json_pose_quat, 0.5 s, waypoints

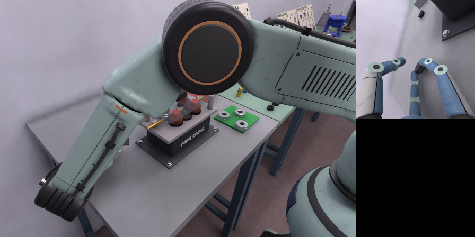R 538 270 38, 66 -68 -32, -22 23 -95, 34, tips 0 -33 147, 18 7 152, -20 8 152. Base. Camera 68 484 467, 54 -60 -59, -73 -68 3
{"arm": {"position": [0.538, 0.270, 0.038], "rotation": [0.220, -0.303, 0.754, -0.540], "gripper": 0.034, "thumb": [0.000, -0.033, 0.147], "index": [0.018, 0.007, 0.152], "middle": [-0.020, 0.008, 0.152]}, "base": [0.000, 0.000, 0.000]}

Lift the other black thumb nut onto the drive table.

{"arm": {"position": [0.538, 0.269, 0.035], "rotation": [0.225, -0.299, 0.751, -0.544], "gripper": 0.019, "index": [0.003, 0.006, 0.146], "middle": [-0.005, 0.007, 0.147]}}
